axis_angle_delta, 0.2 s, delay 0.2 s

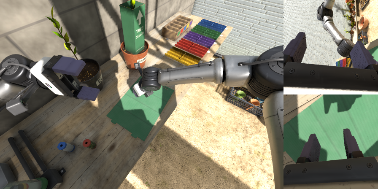R 571 -15 90, 35 23 -91, 55 -84 0, 50. L 419 128 352, -26 -97 0, 0 0 -100, 94. Base. Head -3 57. Camera 230 -4 579, 54 -3 -84, -5 -100 0

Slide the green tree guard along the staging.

right position: 0.1 0.0 -0.4; rotation: -0.14 -0.78 -0.61 0.1
left position: 0.0 0.0 0.0; rotation: 0.86 0.49 0.11 0.1
head: -0.1 0.0
